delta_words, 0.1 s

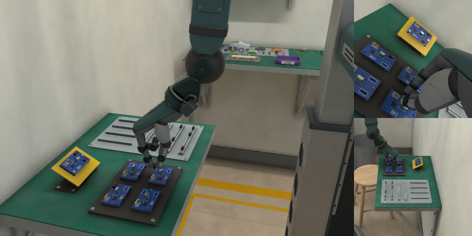R -49 379 613, 5 99 -11, -94 9 32, 0, tips 15 36 125, 16 54 126, 6 43 71. Base. Camera 427, 0 41 91, 100 0 0

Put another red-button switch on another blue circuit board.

R away 1t500502499i500498499m500500500 B537500500
